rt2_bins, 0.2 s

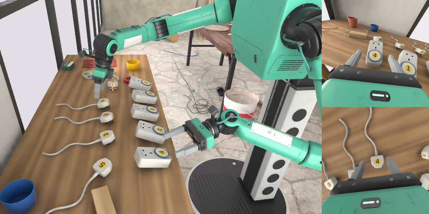R 717 -109 88, 19 -4 -98, -22 -98 0, 67. L 470 251 73, 96 20 -22, 20 -98 1, 82. Base. Camera 633 829 572, -17 -84 -52, -98 17 5

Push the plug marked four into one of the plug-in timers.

0 123 126 112 128 128 128 100 138 129 113 128 128 126 65 128 128 128
